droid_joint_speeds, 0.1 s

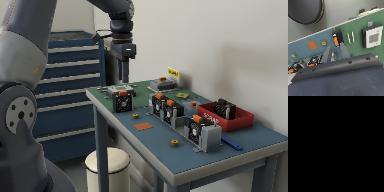R joints -23 39 72 0 69 -137, 532 198 123, 0 0 -100, 35 94 0, 30. Torso joints 478. Base. Camera -90 -528 382, 67 67 -32, 71 -71 0

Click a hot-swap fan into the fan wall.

[-0.03, 0.15, 0.10, -0.01, -0.24, 0.11, 0.76, -0.001, 0.000, 0.000, 0.00]
